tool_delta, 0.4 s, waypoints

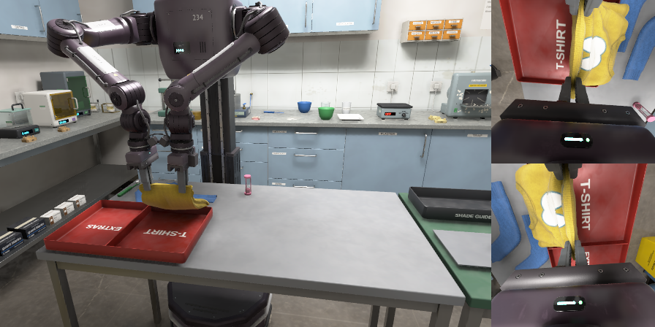R -314 366 889, 6 100 0, -18 1 -98, 7. L -199 366 868, -5 100 2, 18 -1 98, 8. Base. Camera 509, -1 32 95, 100 2 0

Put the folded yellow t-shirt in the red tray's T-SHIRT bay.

R497585577499499500498 L496415576500500500498 B500500500
